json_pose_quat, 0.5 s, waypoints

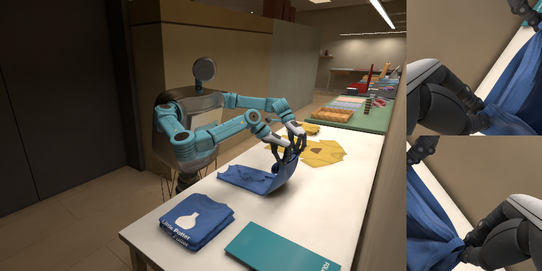R 618 -92 985, 16 6 -99, 93 31 17, 0, tips 14 40 125, 22 51 126, 6 45 124. L 623 73 981, 16 -7 -99, -91 38 -17, 0, tips 15 -36 125, 22 -48 125, 7 -51 126. Base. Camera 914 -951 1413, -60 73 -34, 77 63 -1
{"right": {"position": [0.618, -0.092, 0.985], "rotation": [0.048, 0.582, 0.809, 0.071], "gripper": 0.000, "thumb": [0.014, 0.040, 0.125], "index": [0.022, 0.051, 0.126], "middle": [0.006, 0.045, 0.124]}, "left": {"position": [0.623, 0.073, 0.981], "rotation": [0.047, -0.553, 0.829, -0.071], "gripper": 0.000, "thumb": [0.015, -0.036, 0.125], "index": [0.022, -0.048, 0.125], "middle": [0.007, -0.051, 0.126]}, "base": [0.000, 0.000, 0.000]}

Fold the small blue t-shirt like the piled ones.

{"right": {"position": [0.615, -0.092, 0.988], "rotation": [0.050, 0.582, 0.809, 0.072], "thumb": [0.020, 0.074, 0.108], "index": [0.018, 0.027, 0.113], "middle": [0.005, 0.037, 0.119]}, "left": {"position": [0.620, 0.073, 0.984], "rotation": [0.049, -0.553, 0.828, -0.072], "thumb": [0.019, -0.070, 0.109], "index": [0.018, -0.027, 0.115], "middle": [0.005, -0.039, 0.119]}, "base": [-0.115, 0.006, 0.002]}
